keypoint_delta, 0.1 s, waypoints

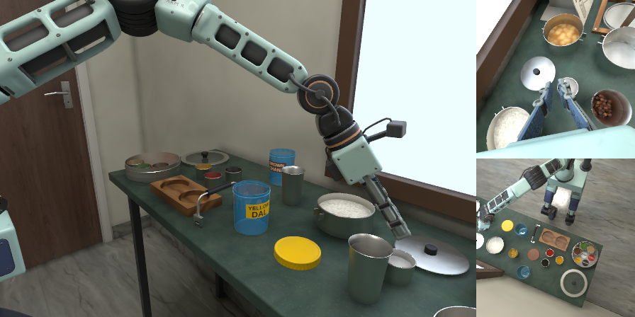R 291 281 477, 55 82 -16, -27 -1 -96, 16. Camera 375, 0 31 95, 100 0 0

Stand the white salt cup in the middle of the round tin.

R501511499500499495502499504
